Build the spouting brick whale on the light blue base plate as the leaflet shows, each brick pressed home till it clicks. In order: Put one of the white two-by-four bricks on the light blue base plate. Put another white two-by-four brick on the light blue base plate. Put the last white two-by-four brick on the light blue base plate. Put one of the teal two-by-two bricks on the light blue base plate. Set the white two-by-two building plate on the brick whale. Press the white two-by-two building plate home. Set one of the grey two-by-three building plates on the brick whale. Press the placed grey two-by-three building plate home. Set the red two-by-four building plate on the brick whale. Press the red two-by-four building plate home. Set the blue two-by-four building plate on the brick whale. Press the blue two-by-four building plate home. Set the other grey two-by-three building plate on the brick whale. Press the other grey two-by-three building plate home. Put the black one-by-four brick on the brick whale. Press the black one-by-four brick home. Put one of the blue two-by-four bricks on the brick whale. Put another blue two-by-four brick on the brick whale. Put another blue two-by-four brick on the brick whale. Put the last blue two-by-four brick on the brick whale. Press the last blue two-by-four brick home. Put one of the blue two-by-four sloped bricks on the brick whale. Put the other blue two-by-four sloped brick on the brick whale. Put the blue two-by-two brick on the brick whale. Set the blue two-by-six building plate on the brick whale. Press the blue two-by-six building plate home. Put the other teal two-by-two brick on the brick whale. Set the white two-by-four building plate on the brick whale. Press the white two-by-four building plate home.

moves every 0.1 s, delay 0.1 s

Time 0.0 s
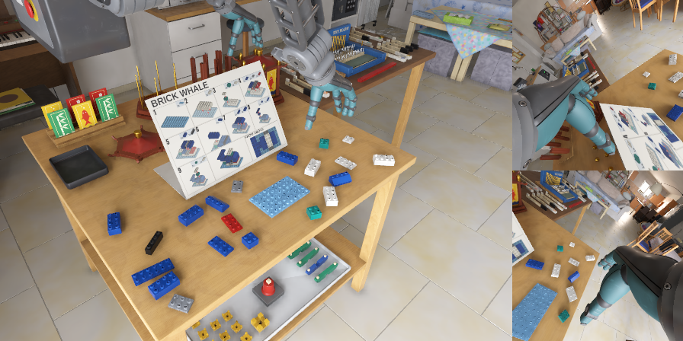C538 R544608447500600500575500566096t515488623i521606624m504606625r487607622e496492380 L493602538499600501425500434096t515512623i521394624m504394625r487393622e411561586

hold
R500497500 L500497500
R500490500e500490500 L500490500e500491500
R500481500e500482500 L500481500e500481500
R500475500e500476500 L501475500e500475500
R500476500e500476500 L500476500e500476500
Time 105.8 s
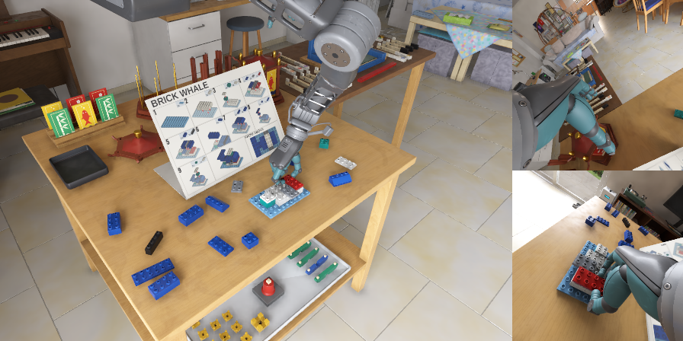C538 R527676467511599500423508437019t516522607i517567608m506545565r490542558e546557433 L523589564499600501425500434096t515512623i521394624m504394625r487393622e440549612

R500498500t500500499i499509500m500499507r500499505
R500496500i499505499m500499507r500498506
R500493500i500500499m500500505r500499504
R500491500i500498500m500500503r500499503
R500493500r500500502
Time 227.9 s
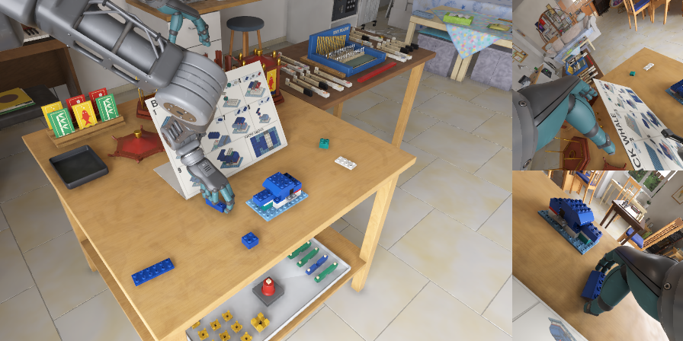C538 R476678447500600500581500441074t515503624i523591625m506591625r490540566e476569400 L456589504499600501425500434096t515512623i521394624m504394625r487393622e374548553

R500500500500501500500t500506500i500494500m500495500
R500500500t500506500
Rt500505500i500494500m500495500
Rt500505500i500494500m500495500
Ri500494500m500495500
Rt500499500i500499500m500495500
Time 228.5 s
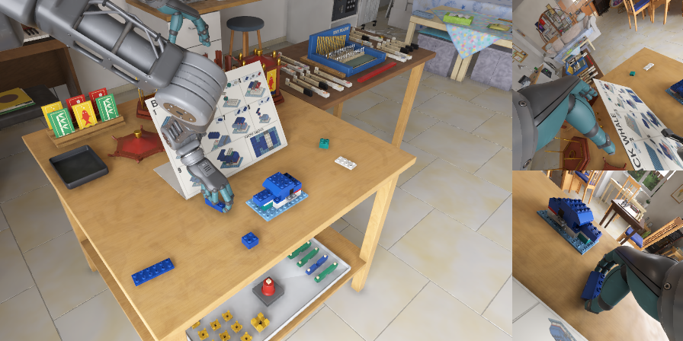C538 R476678447500600500580500440061t515508624i523584625m506585625r490540566e476569400 L456589504499600501425500434096t515512623i521394624m504394625r487393622e374548553

Rt500503500i500499500m500499500r500500499
Rt500506500i500498500r500500497
R500498500t500507500
R500494500m500499500r500500497
R500487500r500501498
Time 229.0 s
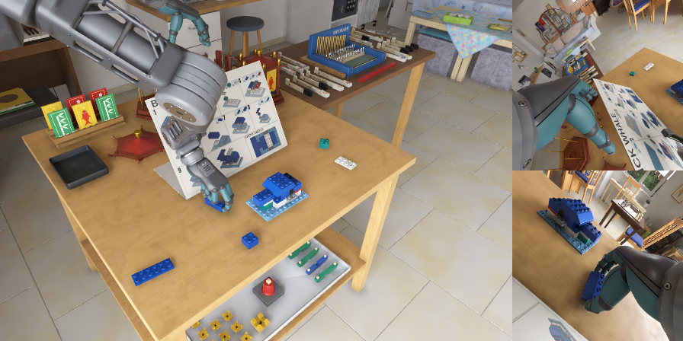C538 R476677447500600500580500440061t515508624i524584625m506584625r490540564e476569400 L456589504499600501425500434096t515512623i521394624m504394625r487393622e374548553

R501480500e508488495
R502472501e510484493
R504465501500501500500i500497500m500498499r500500499e512481490
R511463503500502500500e512480489
R524465507500504500500
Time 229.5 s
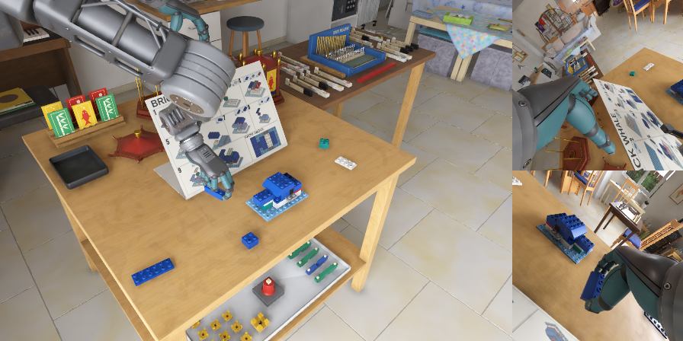C538 R477665447500600500580500440061t515508624i524584625m506584625r490541562e480563397 L456589504499600501425500434096t515512623i521394624m504394625r487393622e374548553

R537474511500505500500
R546486513500506500500
R549495513500505500500e504493509
R550498514500505500500e503494514
R550499514500505500500
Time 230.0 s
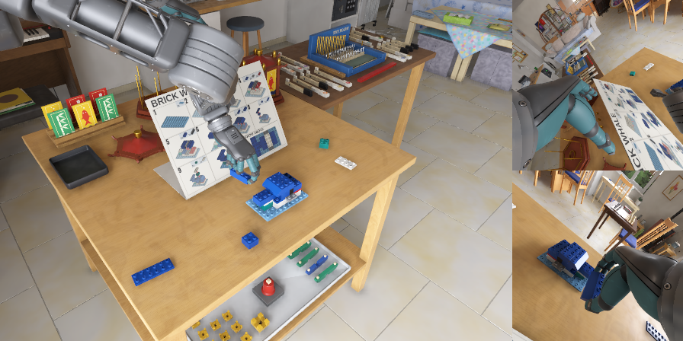C538 R496655453500600500574500433061t515508624i524584625m506584625r490541561e483556396 L456589504499600501425500434096t515512623i521394624m504394625r487393622e374548553

R550499514500506500500
R549499514500505500500
R550499514500505500500
R544502512500504499500
R533506509500504499500e495504525
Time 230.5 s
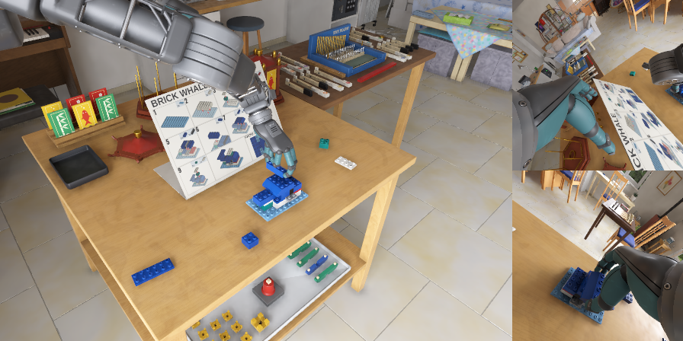C538 R522655460499600500568500426061t515508624i524584625m506584625r490541561e483556405 L456589504499600501425500434096t515512623i521394624m504394625r487393622e374548553

R519508505
R509507503t502505500m500498500r500500499
R503505500
hold
R500500500
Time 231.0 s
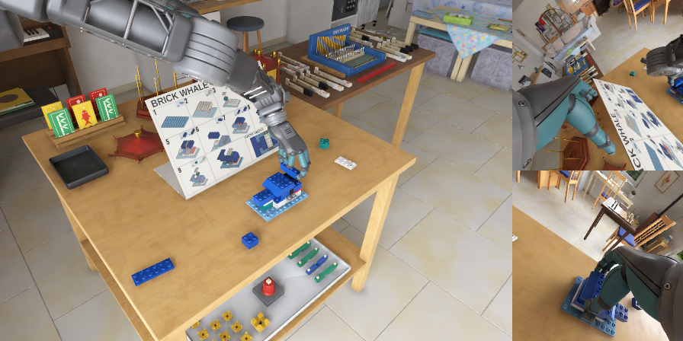C538 R529658462500600500566500425061t516508624i524584625m506584625r490541560e481558413 L456589504499600501425500434096t515512623i521394624m504394625r487393622e374548553

hold
Rt499505500
R500501500t499509500i499495500m500497500r500500501
R499507499501501500500t500521498i499489500m500491499
R499514498501501499500t502535493i499482498m499484497r500501499
R499513498t503541490i499478497m499480496r500501497
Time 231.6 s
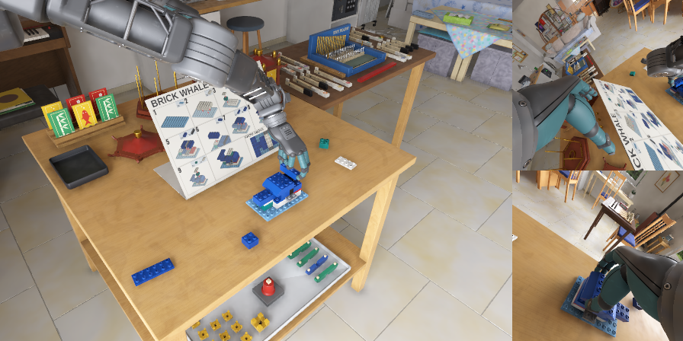C538 R529659462500600501565500424059t515510624i523583625m507584625r490541561e480559413 L456589504499600501425500434096t515512623i521394624m504394625r487393622e374548553

R499508499t503542489i498477496m499480495
Rm500479495r500501497
hold
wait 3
R500501500501500500500
R499503500
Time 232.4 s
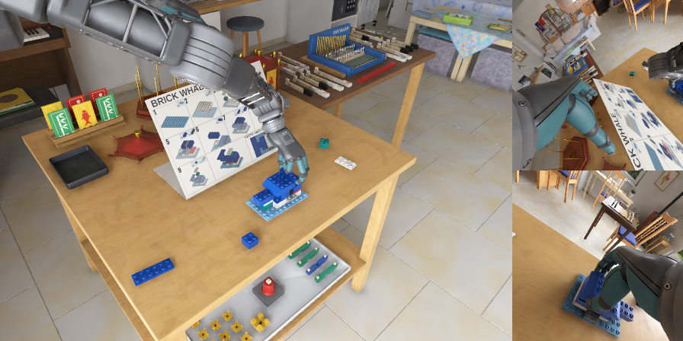C538 R529662461501600501565500424057t515511625i523583625m507583625r490543557e479561414 L456589504499600501425500434096t515512623i521394624m504394625r487393622e374548553

R498503499501501499500
R498503499
R499502498
R501501498
R500501500
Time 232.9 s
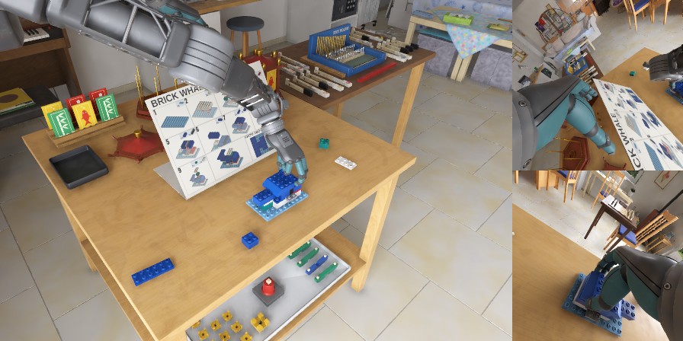C538 R528664461502600502565500424057t515511625i523583625m507583625r490543557e479561414 L456589504499600501425500434096t515512623i521394624m504394625r487393622e374548553

R498501501
R498501501
R500501499
R501501499
R501502500
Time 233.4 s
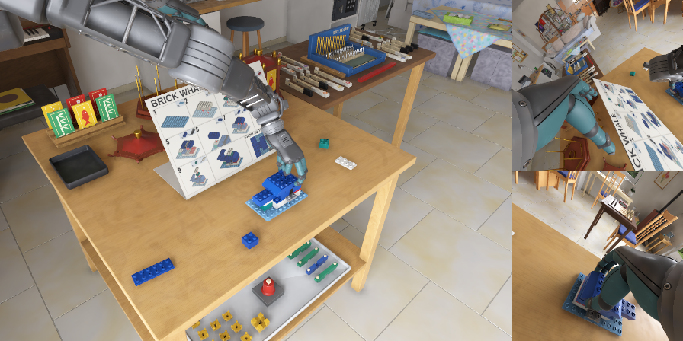C538 R528664461502600502565500424057t515511625i523583625m507583625r490543557e479562414 L456589504499600501425500434096t515512623i521394624m504394625r487393622e374548553

R500505500
R498509499500499501500
R496513498
R494517497499499501500
R494516497
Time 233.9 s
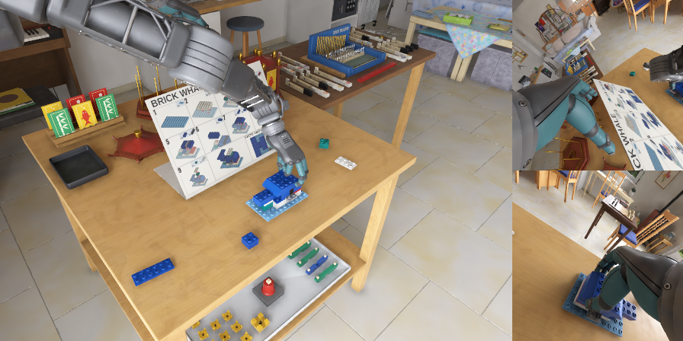C538 R528665461502600502565501424057t515510624i523582625m507583625r490543557e478562414 L456589504499600501425500434096t515512623i521394624m504394625r487393622e374548553

hold
hold
hold
R497506499t502533494i499484498m499486497r500500499
R500499501500500500500t501511500i500495500m500495500r500500499
R500498501t500499500i500501500m500501500r500500501
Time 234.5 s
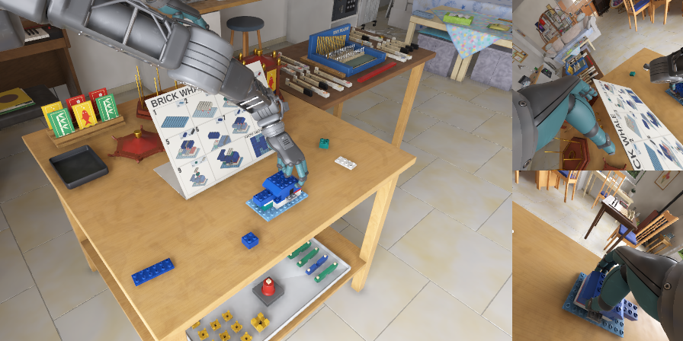C538 R529665461502600502565500424057t515509624i523582625m506582624r490543556e478563415 L456589504499600501425500434096t515512623i521394624m504394625r487393622e374549553

Rt500497500i500503500m500503500r500500501
Rt500496500i500505500m500505500
R501498501t500491499i500510500m500510500r500499504
R501495500t500494499i500506500m500507500r500498506
R501491500t500498500m500502500r500498507
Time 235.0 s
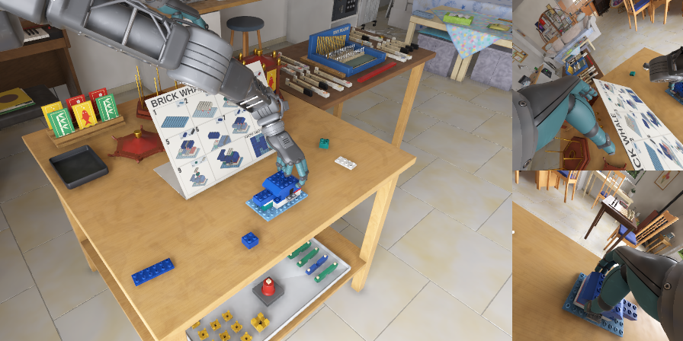C538 R528665461502600502565500424070t515503624i523588625m506588625r490542558e478563415 L456589504499600501425500434096t515512623i521394624m504394625r487393622e374548553

R500486500t500502500r500499505
R500483500e508488493
R500488500t500502500r500500502
R501495500
hold
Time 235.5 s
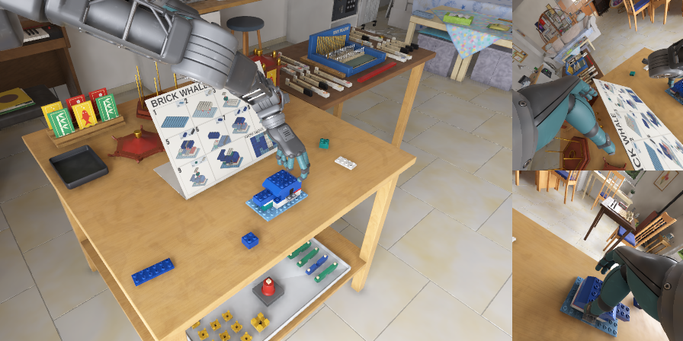C538 R529658461502600502565500424074t515502624i523591625m506591625r490540565e481558412 L456589504499600501425500434096t515512623i521394624m504394625r487393622e374548553

hold
hold
R496494493t500513500i501487500m500488500
R491490485t501511500i500495500m500495500r500500499
R485490471t500505500i500497500m500497500r500499500
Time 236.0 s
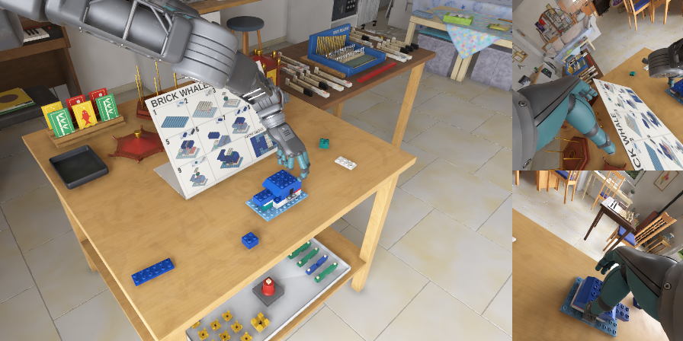C538 R528658461502600502565500424067t515505624i523588625m506588625r490540566e481558411 L456589504499600501425500434096t515512623i521394624m504394625r487393622e374548553

R479496462t500504500i500495500m500495500r500499500
R474500455499500501500t501512499i500492499m500493499r500500499e505489457
R473502453t500503500i500496500m500496500r500501500e503489459
R473501454t501510499i500495500m500495500r500501499e500490460
R473502454t500496501i500500501m500500501r500500501e498491460
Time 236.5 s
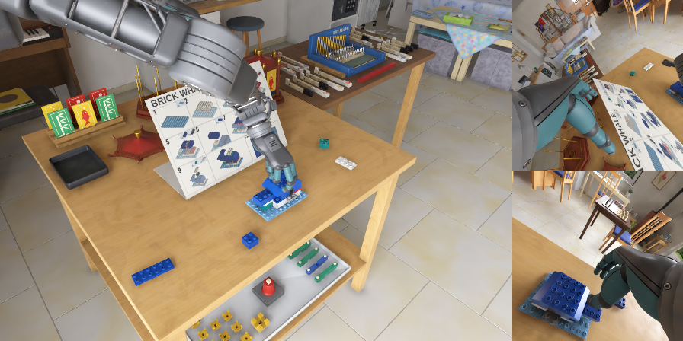C538 R518656442502600501565500424044t515520624i524578625m506578624r490540565e485553391 L456589504499600500425500434096t515512623i521394624m504394625r487393622e374548553

R473502454
R474504454499501501500i500502500
R476513457
R479524464
R486530477500500501500
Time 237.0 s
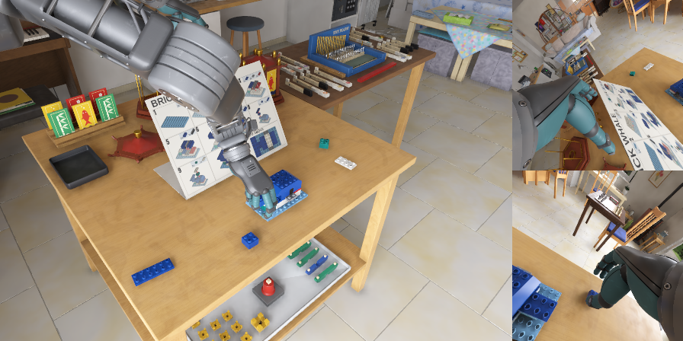C538 R504658419501600500564500423047t515516625i524578625m506578625r490540566e482549373 L456589504499600500425500434096t515512623i521394624m504394625r487393622e374548553

R493529489e497511507
R498522497
R500515500
R500508500
hold
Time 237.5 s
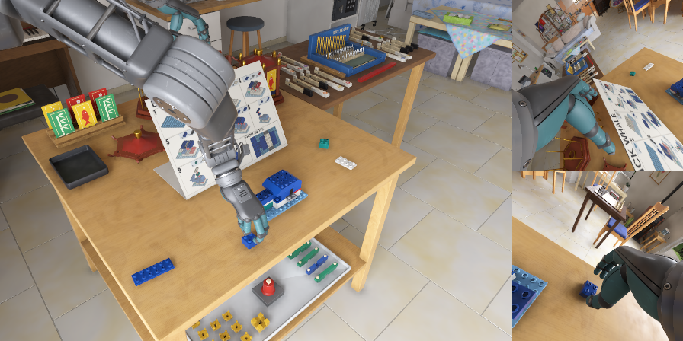C538 R501670413500600500564500423047t515516625i524578625m506578625r490540566e480554374 L456589504499600501425500434096t515512623i521394624m504394625r487393622e374548553

hold
hold
R500508500t500504500i500499500m500499500
R499515500t500511498i500495499m500495499r500500498
R498517500t500505500i500498500m500498500r500500499
R499512500t500510498i500494499m500494499r500500498
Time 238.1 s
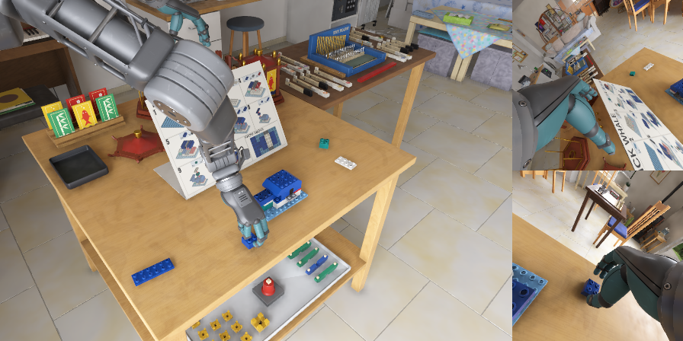C538 R501674413500600500564500423042t515520624i524577625m506577625r490540566e480556376 L456589504499600501425500434096t515512623i521394624m504394625r487393622e374548553

Rt500495501i500500501m500500501r500500501
R501502500
hold
Ri500501500m500501500
hold
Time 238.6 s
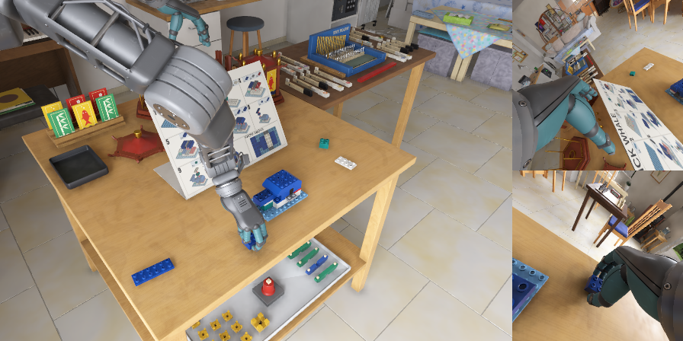C538 R501677413500600500564500423041t515519625i524575626m506575626r490540566e479558377 L456589504499600501425500434096t515512623i521394624m504394625r487393622e374548553

Rt500506500i500494500m500494500
Rm500494500
Rt500506500i500494500m500494500
Rt500505500i500493500m500494500
Rt499500500i500493500m500494500
Rt500504499i500498499m500498499
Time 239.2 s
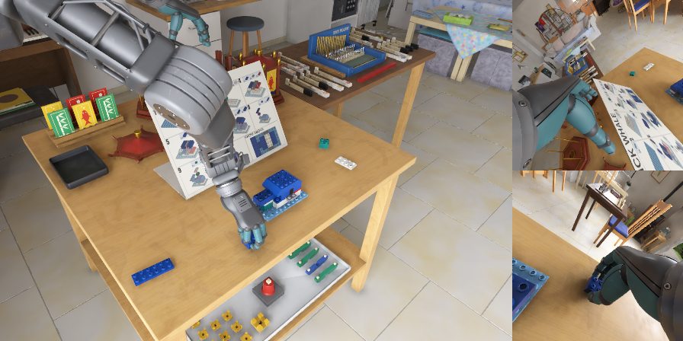C538 R500677413500600500564500423029t515524625i524568626m506568626r490540566e479558377 L456589504499600501425500434096t515512623i521394624m504394625r487393622e374548553

Rt500507498r500500498
Rr500500497
R500498500t501506499r500500497
R500495500t501504499i499497499m500497499r500500497
R500488500
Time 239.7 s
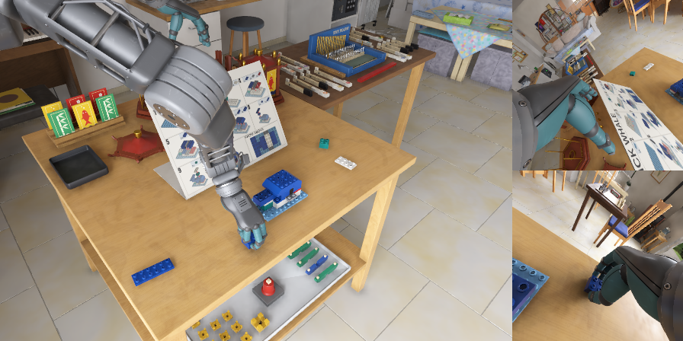C538 R500677413500600500564500423028t515525624i524569625m507569626r490540563e479558377 L456589504499600501425500434096t515512623i521394624m504394625r487393622e374548553

R500480500
R501472501e506481489
R501465502
R503462510
R505465521499499500500
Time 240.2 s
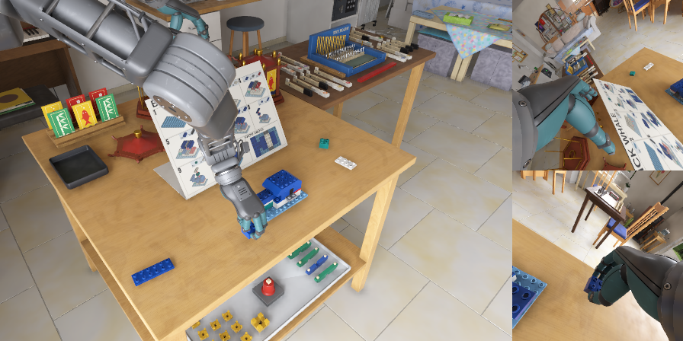C538 R501666413500600500564500423028t516524624i523568625m507568625r490540561e481551372 L456589504499600501425500434096t515512623i521394624m504394625r487393622e374548553

R508474533
R510485542500499500500
R511494545500499500500
R511498547i500498500m500498499r500501499e506507536
R510501542500499500500
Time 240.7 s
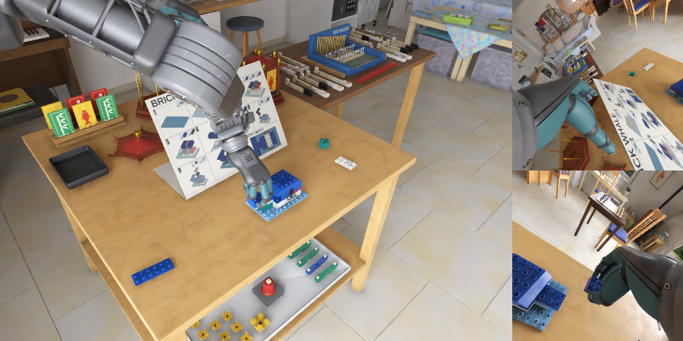C538 R504655429500600500565500424028t516524624i523568625m507568625r490540561e484550379 L456589504499600501425500434096t515512623i521394624m504394625r487393622e374548553

R507505532
R504508519500499500500
R502507509
R501504502
R500502500
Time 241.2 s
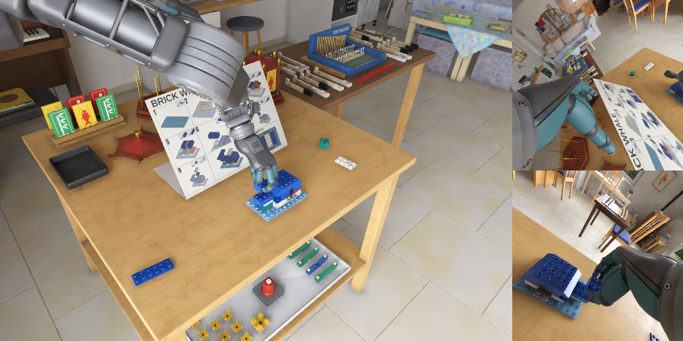C538 R508657443500600500567500425029t516524624i524568625m507568625r490541560e484554391 L456589504499600501425500434096t515512623i521394624m504394625r487393622e374548553

hold
hold
hold
R500508499t501514497i499493498m499494498
R499516499501499499500t502527492i498487497m499488496
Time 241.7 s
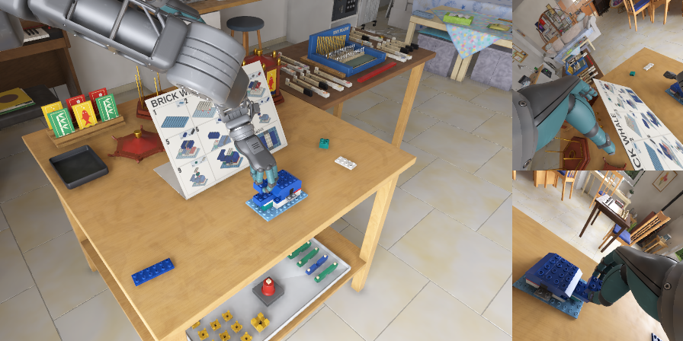C538 R508657443500600500567500425028t516525624i524568625m507568625r490541560e484554391 L456589504499600501425500434096t515512623i521394624m504394625r487393622e374548553

R498516499t504538484i498480493m499482492r500501498
R498509500
Rt504537484i498480493m499481492r500501497
hold
Rr500501498
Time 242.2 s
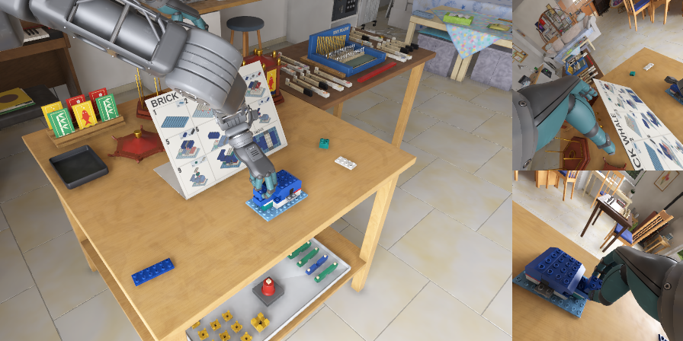C538 R507662443501600501567500426025t516527624i524567625m506567625r490542558e483557393 L456589504499600501425500434096t515512623i521394624m504394625r487393622e374548553

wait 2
R500501500
R500502500
R500503500
R500503500
R499502501
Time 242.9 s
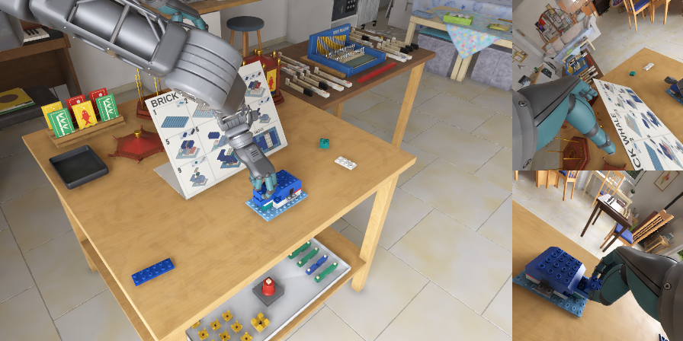C538 R507663443501600501567500426025t516527624i524567625m506567625r490543556e483557393 L456589504499600501425500434096t515512623i521394624m504394625r487393622e374548553

hold
R499500500
R499500497
R501500497
R503501499
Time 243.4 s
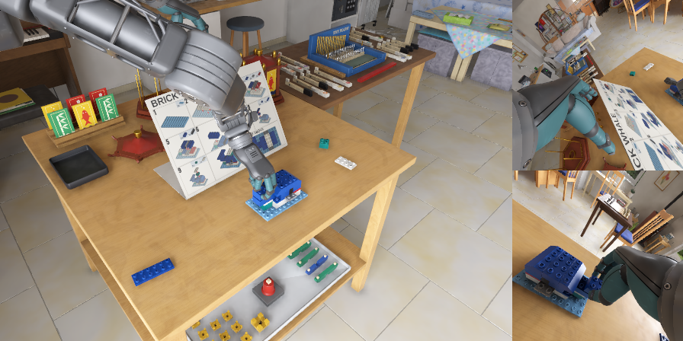C538 R507663443501600501567500426025t516527624i524567625m506567625r490543556e483558393 L456589504499600501425500434096t515512623i521394624m504394625r487393622e374548553

hold
R500501503
R498504501499500500500
R497508500
R495513498
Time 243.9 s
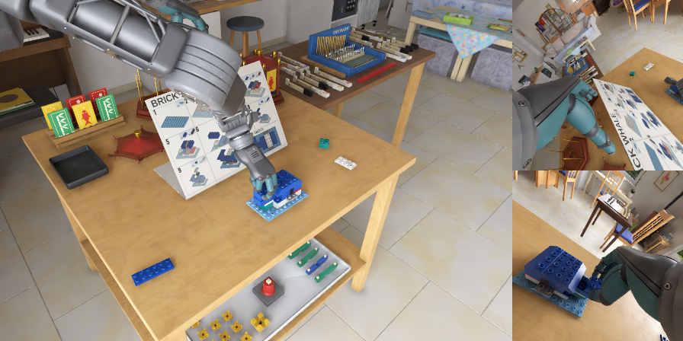C538 R508664443501600500567499426025t515527624i524567625m506567625r490543556e482558393 L456589504499600501425500434096t515512623i521394624m504394625r487393622e374548553

R494515497500499501500
R494514497
hold
hold
hold
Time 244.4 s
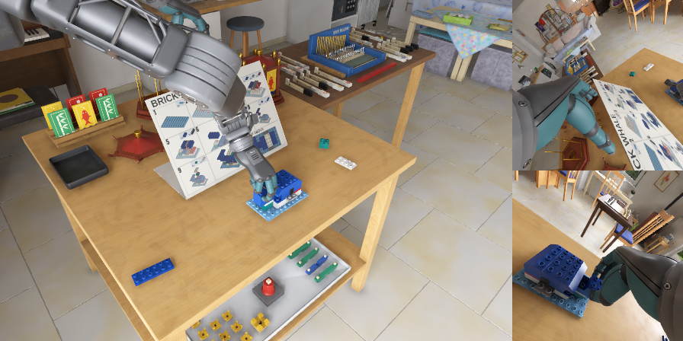C538 R508665443502600500568499426025t515526624i524566625m506566624r490543556e482559394 L457589504500600501425500434096t515512623i521394624m504394625r487393622e374548553

R497505499t502521494i498490497m500491497e501499504
R500499501500500500500t500501500i500500501m500499500
R501498501t500498500i500502500m500502500
Rt500496500i500504500m500504500
Rt500492499i500508499m500508500r500499502
R500499501i500507500r500498506
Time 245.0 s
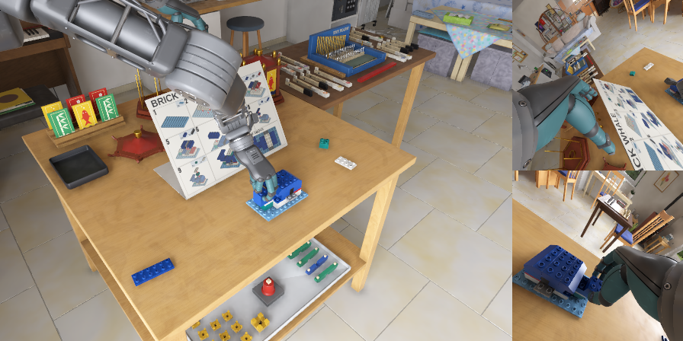C538 R508665443502600500568499426031t515523624i524569625m506569624r490543556e483558394 L456589504499600501425500434096t515512623i521394624m504394625r487393622e374549553

R500496500t500497500i500503500m500503501r500497507
R500492500r500498506
R501486500t500502501m500500501r500499504
R500482500
R500483500t500501500
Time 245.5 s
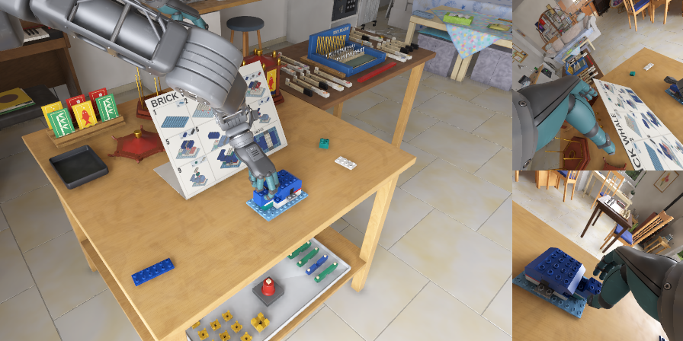C538 R508662443502600500568499426042t515518624i524574625m506575625r490540564e483556393 L456589504499600501425500434096t515512623i521394624m504394625r487393622e374548553

R500488500
R500494500r500500501
hold
R500500500
hold
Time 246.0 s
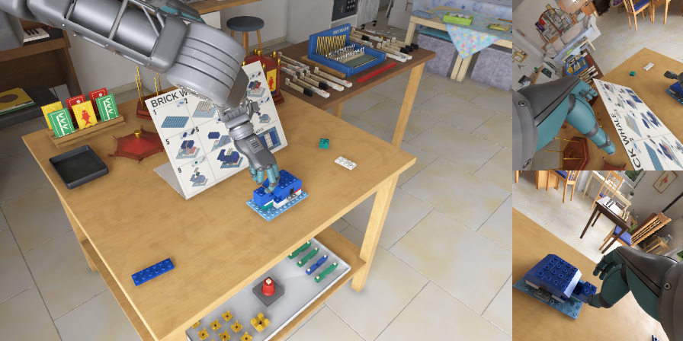C538 R508656443502600500568499426041t515519624i524574625m506575626r490540566e484554390 L456589504499600501425500434096t515512623i521394624m504394625r487393622e374548553

hold
Rt500499500i500502501m500499499
Rt500493501i498510502m500490495
Rt500482501i496520501m499478480
Rt500474499i494523499m500472461
Rt500477498i494520497m501481457
Ri495512497m501492475
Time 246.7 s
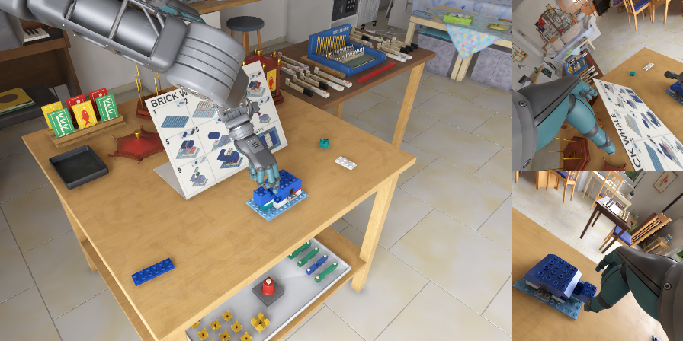C538 R508656443502600500568499426056t515502625i520594627m505551603r490540566e484554390 L456589504499600501425500434096t515512623i521394624m504394625r487393622e374548553

Ri497505498m500499489
Rm500500496
hold
R497498497t500515501i500490501
R491494492i500488501
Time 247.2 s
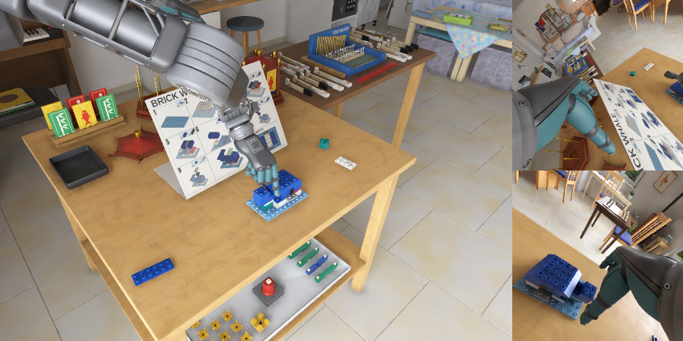C538 R508656443502600500568499426070t515488623i515603625m506544575r490540566e484554390 L456589504499600501425500434096t515512623i521394624m504394625r487393622e374548553

R481494484500501500500t500513498i500489499
R471500476500502500500t500509493i500490491e499496482
R465506471500503500500t500511485i500488483
R463509469t501510485i501490484
R463510468499503501500t500507494i500498498
